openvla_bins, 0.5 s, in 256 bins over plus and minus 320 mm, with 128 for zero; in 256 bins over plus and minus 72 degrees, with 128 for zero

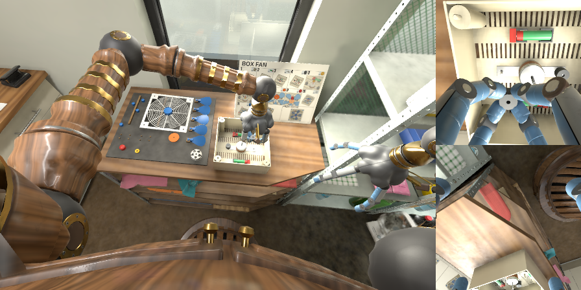R 449 108 637, -13 40 91, -98 8 -18, 195, tips 0 -110 179, 109 0 179, 0 109 179, -109 0 179. L 160 -36 826, 5 50 86, -78 57 -28, 17, tips 0 19 177, 19 0 178, 0 -18 178, -18 0 178. Base. Head 6 60. Camera 821, 0 -49 -87

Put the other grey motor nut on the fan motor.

128 128 128 128 128 128 255 128 128 128 128 128 128 128 128 128 128 128 128 135 140 147 128 127 127 4 128 128 128 128 128 128 128 128 128 128 128 128 128 128 128 128 128
